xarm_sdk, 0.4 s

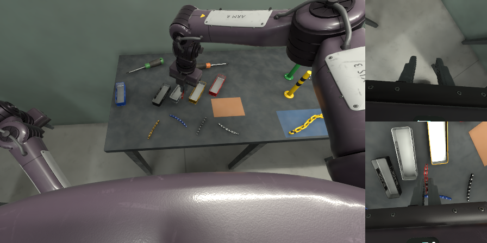R 555 -38 876, 2 3 -100, -53 -85 -3, 6. L 415 504 847, 24 19 -95, 74 -67 5, 36. Camera 120 -2 1425, 46 -3 -89, -6 -100 0
right.set_servo_cartesian([555.4, -38.3, 876.1, -178.1, -0.2, -32.2])
right.set_gripper_position(50)
left.set_servo_cartesian([415.1, 503.9, 847.0, 177.1, -17.7, 48.5])
left.set_gripper_position(277)

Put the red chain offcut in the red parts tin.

right.set_servo_cartesian([602.2, -124.3, 875.7, -178.9, -0.3, -32.2])
right.set_gripper_position(0)
left.set_servo_cartesian([415.0, 503.8, 847.0, 177.1, -17.7, 48.5])
